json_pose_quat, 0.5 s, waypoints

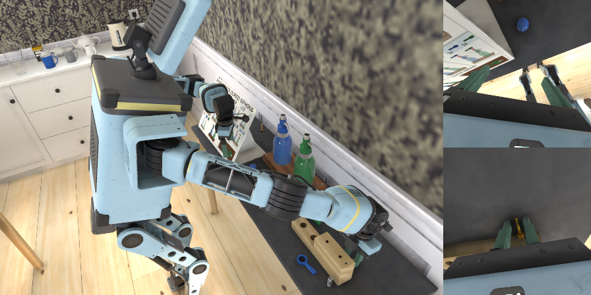R 503 -542 14, -16 -2 -99, 6 -100 1, 26. L 357 63 140, 1 1 -100, -60 -80 -1, 110. Base. Camera -18 -924 941, 26 75 -61, 91 -40 -11
{"right": {"position": [0.503, -0.542, 0.014], "rotation": [0.007, 0.996, 0.029, -0.083], "gripper": 0.026}, "left": {"position": [0.357, 0.063, 0.140], "rotation": [0.004, -0.949, 0.314, -0.002], "gripper": 0.110}, "base": [0.000, 0.000, 0.000]}

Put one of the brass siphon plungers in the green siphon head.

{"right": {"position": [0.503, -0.542, 0.012], "rotation": [0.008, 0.996, 0.029, -0.083], "gripper": 0.000}, "left": {"rotation": [0.004, -0.949, 0.314, -0.003]}, "base": [0.001, 0.000, 0.000]}
